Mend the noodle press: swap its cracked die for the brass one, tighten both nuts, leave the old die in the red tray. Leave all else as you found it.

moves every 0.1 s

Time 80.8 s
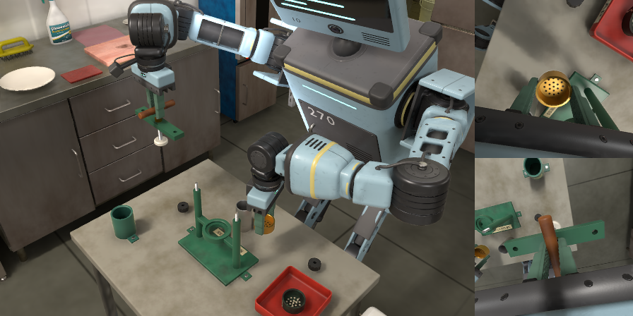C537 R449641484500600500431500572015e453608558 L515693440500600500454500411051e579629399

L458473501500500500500
L456479497
L455485493
L458494489
L464502488
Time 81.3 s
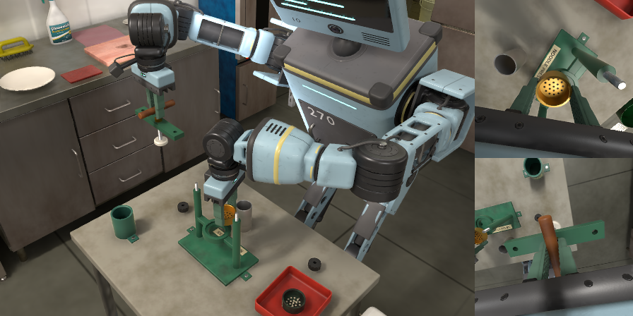C537 R449641483500600500431500572015e453608558 L490683437501600500454501411051e563626410

L479509491
L493512496
L500509499
hold
hold
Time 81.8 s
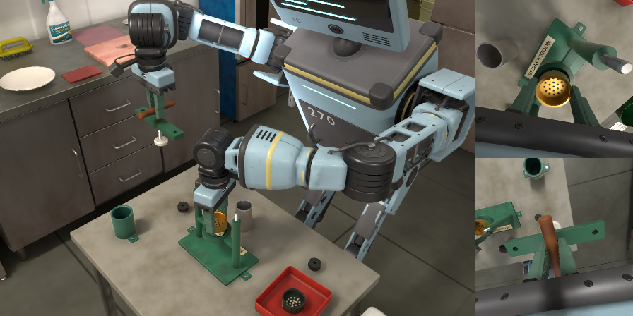C537 R450641483500600500431500572015e453608558 L487687436500600500454500411051e560629413

L500501500
L500502500
L500505500
L500507500
L500508500
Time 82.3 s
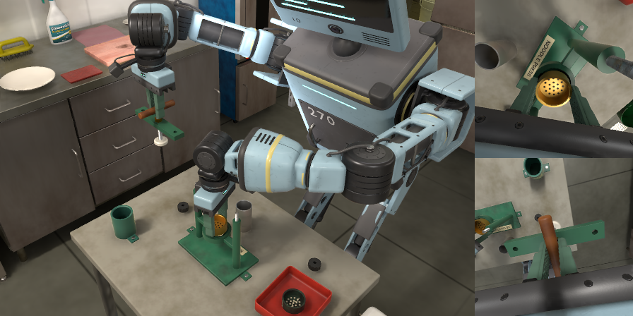C537 R449641483500600500431500572015e453608558 L486690436500600500454500411051e560630413

L500507500
L500504500
hold
hold
L500502500500500500518
hold
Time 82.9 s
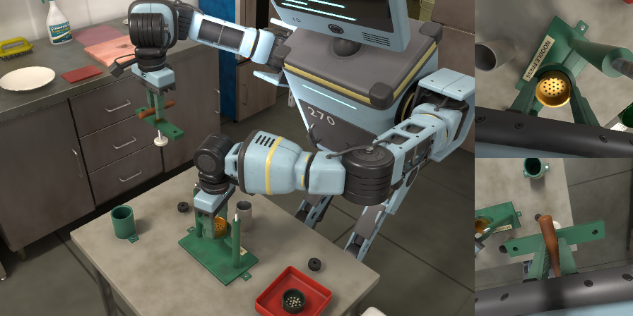C537 R450641483500600500431500572015e453608558 L486691436500600500454500411056e560631413

L500501500
hold
L500499501
L500492501
L502484502
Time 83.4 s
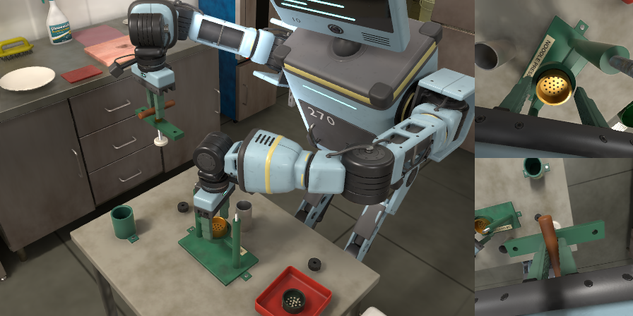C537 R449642483500600500431500572015e453608558 L486690436500600500454500411069e559630413

L510483512
L519488524e508488494
L525494534e508490494
L528500537e506496495
L527504536e504497497
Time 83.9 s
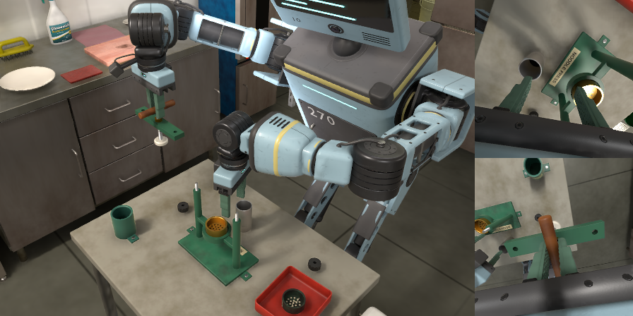C537 R450641484500600500431500572015e453608558 L498685451499600500454499411069e563626411

L523506531
L514509520
L506511509
L502507502
hold
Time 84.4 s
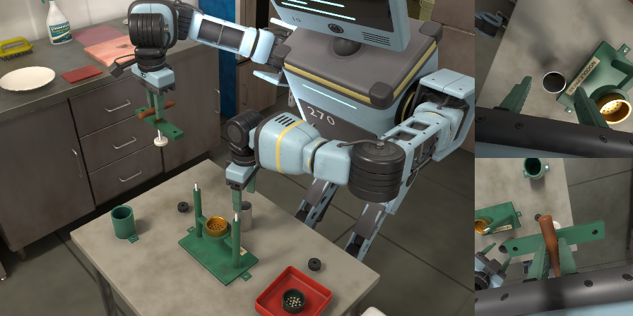C537 R449642483500600500431500572015e453608558 L503689458500600500454500411069e563627410

L500501500
hold
hold
hold
L500506500500500500497
L500513500
